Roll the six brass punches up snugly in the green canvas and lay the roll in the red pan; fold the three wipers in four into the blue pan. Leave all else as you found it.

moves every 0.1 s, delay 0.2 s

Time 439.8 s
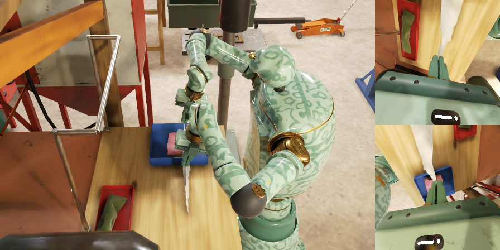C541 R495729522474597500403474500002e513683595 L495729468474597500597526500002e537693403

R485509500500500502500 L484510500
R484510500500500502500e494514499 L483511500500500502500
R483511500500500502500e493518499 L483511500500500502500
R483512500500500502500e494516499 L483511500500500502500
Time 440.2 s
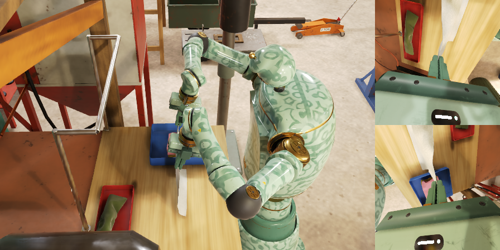C541 R488733522473596500404473501002e511688594 L488734468473596500596527499002e534697404

R482513500500500502500 L482512499500500502500e491514503
R482514500 L482514499500500502500e491514503
R480516500500500502500e498510499 L480516500500500502500e492513504
R479516500e496516499 L479515500
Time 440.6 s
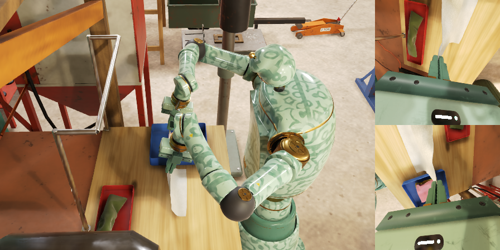C541 R481738523471596500404471500002e508696593 L481739468471596500596529499002e531702406

R479516500499500502500 L479516500500500502500
R478518500500500502500 L478518500
R477518500500500502500 L477518500500500502500
R478519500500500502500 L478519500500500503500
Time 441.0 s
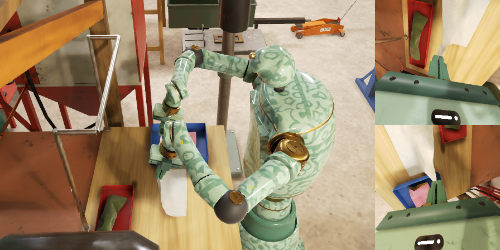C541 R470747523469595500405469501002e506703592 L470747468469595500595531499002e527708408

R479519500500500502500 L479518500
R480518500500499502500 L480518500500500502500
R482518500499500502500 L481518500
R484518501499500502500 L483518500500499502500
